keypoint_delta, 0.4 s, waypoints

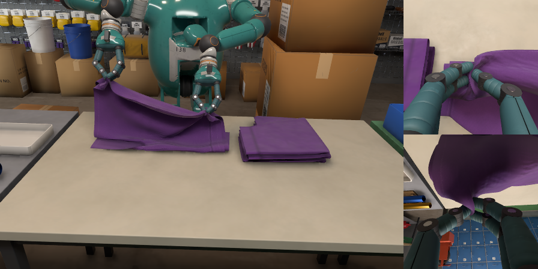R -292 297 979, 0 83 -56, 100 -1 -1, 0, tips 0 -7 142, 12 6 144, -12 5 144. L 28 399 966, -2 77 -64, -100 0 3, 0, tips 0 9 146, 12 -4 148, -12 -9 145. Base. Camera 533, 1 46 89, 100 -3 0

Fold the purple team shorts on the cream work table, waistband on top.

R500501480t500524485i500481491m500483491 L500500480500500501500500501t500484493i500516493m500506498 B482504500
